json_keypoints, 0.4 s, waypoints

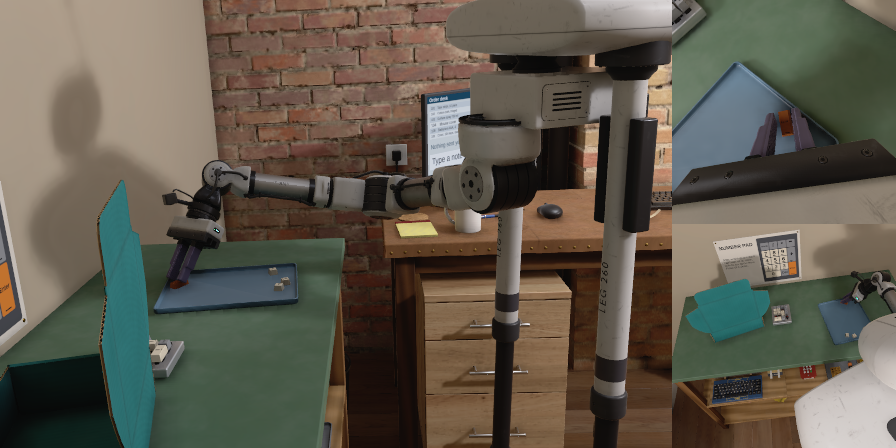R 768 -347 28, 49 39 -78, 61 -79 -2, 22. Base. Camera 832 965 475, -29 -92 -27, -95 31 -5
{"arm": {"points": [709.1, -394.5, 120.9, 755.6, -330.5, 28.2, 781.2, -363.8, 27.5]}, "base": [0.0, 0.0, 0.000]}

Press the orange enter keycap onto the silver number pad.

{"arm": {"points": [709.3, -394.3, 121.1, 762.4, -339.1, 28.2, 774.6, -354.9, 27.9]}, "base": [-0.1, 0.1, 0.000]}
